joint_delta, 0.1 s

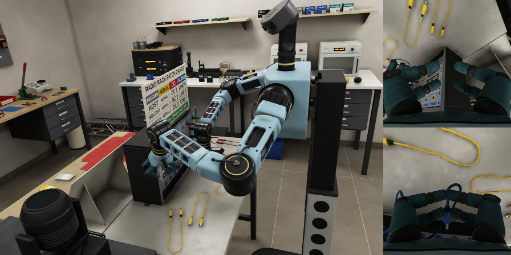R joints 74 11 -108 88 74 -70 -18, 399 14 874, -1 0 -100, -17 99 0, 0, tips 18 -6 106, 19 5 106, -19 12 108, -19 -12 107. L joints 17 65 -13 112 -102 82 68, 471 315 1037, 26 -29 -92, 74 67 0, 21, tips 19 18 109, 19 -19 109, -19 -19 109, -19 19 109. Torso joints 803. Base. Camera -21 1137 1607, 36 -85 -38, -93 -36 -8

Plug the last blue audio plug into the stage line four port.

R479480509406491520510501t500510491i500485485m500482484r500517486 L499500501500501499499501t500500500i500500500m500499500r500500500 B500500500
